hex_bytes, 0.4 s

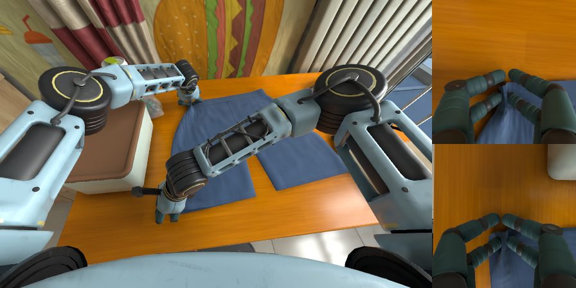R -148 487 118, -42 91 -6, -13 0 99, 2, tips 19 -13 127, 19 5 124, -19 11 126, -19 -9 126. L -118 487 578, -9 87 49, 98 0 20, 2, tips 19 13 127, 19 -6 124, -19 -10 126, -19 10 126. Base. Head 0 55. Camera 508, 0 82 57, 100 0 0

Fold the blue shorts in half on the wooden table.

8037F97FF800800800B1F8008217FD8007DF8058008738128007C480C7FD7FE7F6800800800B148007DF7FD8008168088007CD81180086D81E800800800800800
